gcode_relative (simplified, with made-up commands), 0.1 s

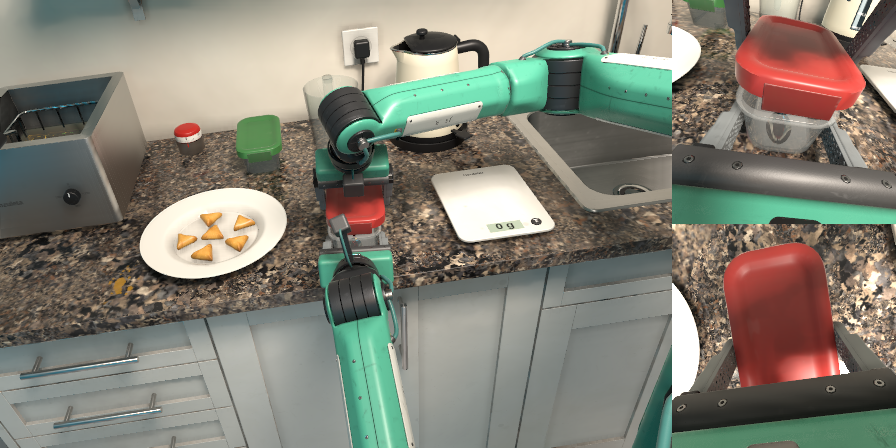R 655 -185 995, 27 -31 -91, -78 -63 -1, 97. L 626 -144 943, 60 -76 -26, -79 -62 0, 78. Camera 150 424 1535, 54 -59 -60, -78 -62 -9

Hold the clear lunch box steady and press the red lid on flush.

T1 G91 G1 X-0.8 Y-0.8 Z-2.3 A2.1 B-0.1 C0.0 S87.2
T2 G91 G1 X0.0 Y0.0 Z0.0 A0.0 B0.0 C0.0 S72.4
